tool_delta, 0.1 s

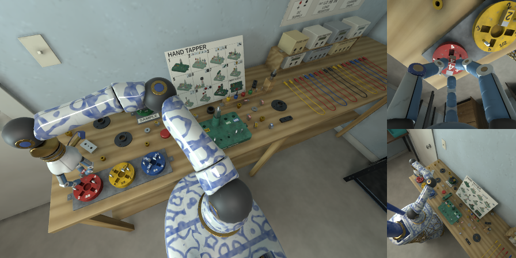R -397 570 210, -2 100 -1, 71 0 -71, 23, tips 0 -14 147, 10 8 146, -28 16 146. Base. Head -22 55. Camera 676, 0 82 57, 100 0 0

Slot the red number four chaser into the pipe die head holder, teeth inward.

R494505519499499494485t500504498i496494497m500500500 B500500500
